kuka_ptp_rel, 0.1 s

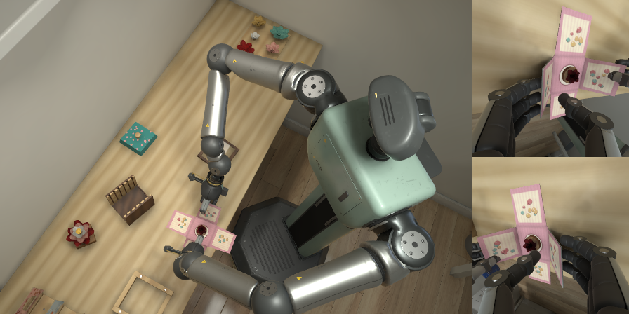R joints 56 57 -96 119 -40 -34 -95, 414 -166 72, 26 27 -93, -64 -67 -38, 30, tips 0 -25 145, 23 23 146, 0 23 147, -23 23 146. L joints 87 3 -135 69 -32 33 -145, 500 -30 69, -29 -31 -91, -62 -66 42, 23, tips 0 21 145, 23 -20 147, 0 -20 146, -23 -20 147. Torso joints 909. Base. Camera 628 201 1494, -25 -33 -91, -92 38 12

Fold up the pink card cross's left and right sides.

R: PTP_REL {A1 0.26, A2 1.25, A3 0.16, A4 1.33, A5 -0.46, A6 0.08, A7 0.24}
R: GRIP(30.6)
L: PTP_REL {A1 -0.98, A2 0.27, A3 -0.13, A4 -2.07, A5 0.80, A6 2.64, A7 -0.98}
L: GRIP(24.0)
